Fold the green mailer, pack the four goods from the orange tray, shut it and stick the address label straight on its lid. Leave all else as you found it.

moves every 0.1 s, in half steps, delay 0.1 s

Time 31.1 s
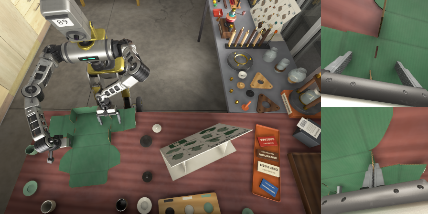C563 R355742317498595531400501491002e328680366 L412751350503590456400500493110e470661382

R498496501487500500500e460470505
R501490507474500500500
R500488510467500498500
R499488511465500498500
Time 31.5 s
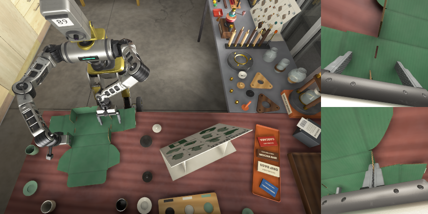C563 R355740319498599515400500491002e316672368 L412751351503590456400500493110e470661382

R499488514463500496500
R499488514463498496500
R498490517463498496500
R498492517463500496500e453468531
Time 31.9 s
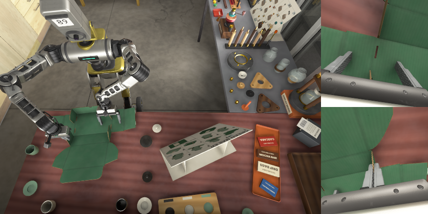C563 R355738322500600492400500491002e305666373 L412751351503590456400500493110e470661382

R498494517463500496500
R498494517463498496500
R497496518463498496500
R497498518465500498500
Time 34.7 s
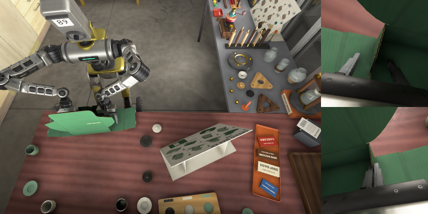C563 R353742343507568427400500491002e285673383 L412750351503589455400500492073e470661382

L503508500497500500464
hold
hold
hold
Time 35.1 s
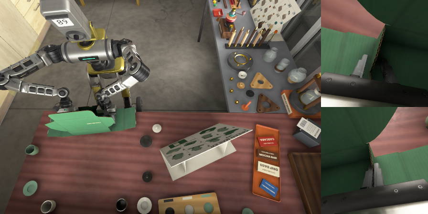C563 R353742343507568427400500491002e285673383 L413750351503589455400500492037e470661382

L501508502497500500463
hold
hold
hold
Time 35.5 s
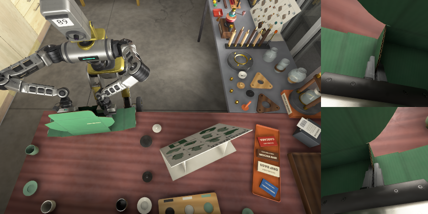C563 R353742343507568427400500491002e285673383 L413750351504589455400500491002e470660382

R499510498503500500538
hold
R499508498
hold
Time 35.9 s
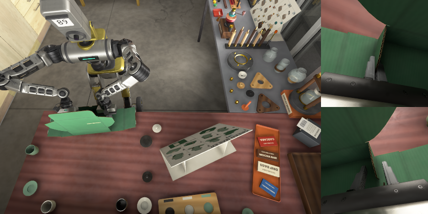C563 R353743343507569428400500491040e285673383 L413750351504589455400500492002e470660382

R500494503503500500500
R495466519510500502500
R487440534517500502494
R465438534520502502500
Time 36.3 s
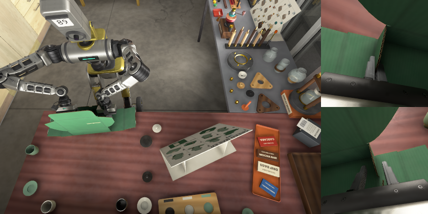C563 R352736347506574433400500491034e282668387 L413750351504589455400500492002e470660382

R445452522523502502491
R430478503518500500500e432512581
R418500485514500501491e438534579
R411514477511500501500e444550577
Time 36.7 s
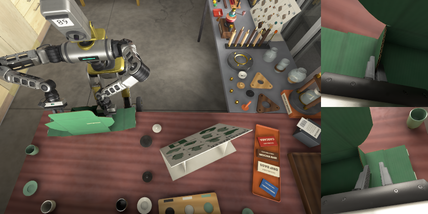C563 R337730349505582444400500491016e269668404 L413750351504589455400500492002e470661382

R411516477510500502493e456550570
R409518477510500502500
R414520474510500502492
R425534478510500502500
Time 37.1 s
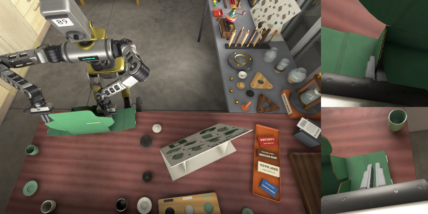C563 R318734344505586450400500491000e261677417 L413750351504589455400500492002e470660382

R438554484508500501500
R464574491
R489578496
R513538500502496493500
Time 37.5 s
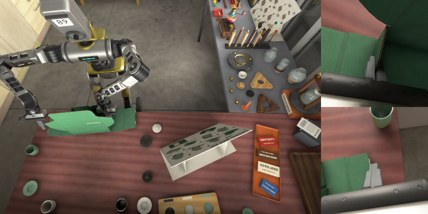C563 R309748341505588453400501491000e261680419 L413750351504589455400500492002e470660382

R525490503502492483500
R541456503501490479500
R558444504502488480500
R572438509503488485500
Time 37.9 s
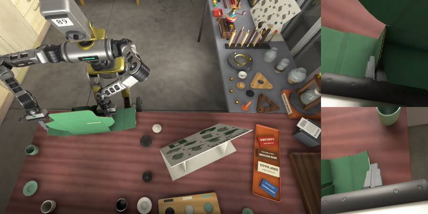C563 R316741341518587454402513486000e260680421 L413750351504589455400500491002e470660382

R580438509503490487500
R580438507
R583442507
R585450506
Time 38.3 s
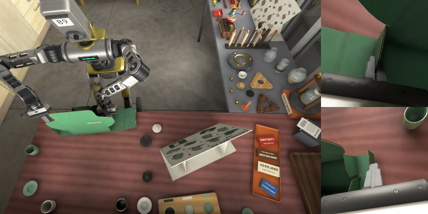C563 R333728343524587456403518482000e263675412 L413750351503589454400499491002e471660382

R583456507
R583470507e541458440
R583484507e550458438
R582502505 L499512498
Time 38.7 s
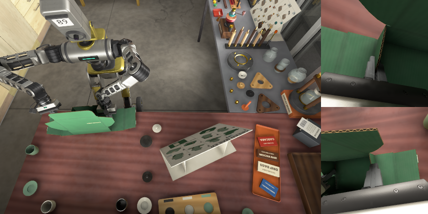C563 R351721345524587456403518482000e272666399 L413750351504589454400500492002e470660382

R573522504
R562540503
R549552503
R533558502500502503500
